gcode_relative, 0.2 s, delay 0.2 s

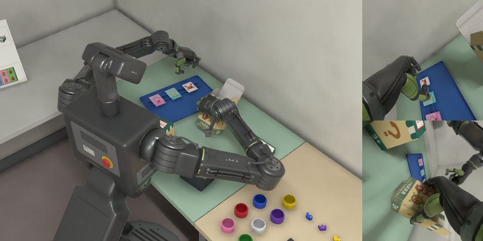R 456 -100 135, 59 4 -80, -2 100 3, 96, tips 16 -12 123, 21 105 124, 3 101 126, -13 100 122, -28 105 102. L 565 104 192, 4 -5 -100, -95 30 -5, 28, tips 16 -17 106, 16 -77 107, 6 -44 74, -10 -40 66, -21 -39 60. Base. Camera -682 -845 1396, 57 45 -69, 61 -79 -2

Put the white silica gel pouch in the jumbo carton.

T1 G91 G1 X0.0 Y0.3 Z0.0 A0.0 B0.0 C0.0 S86.0
T2 G91 G1 X2.4 Y28.3 Z-32.7 A0.8 B0.4 C-0.5 S28.0
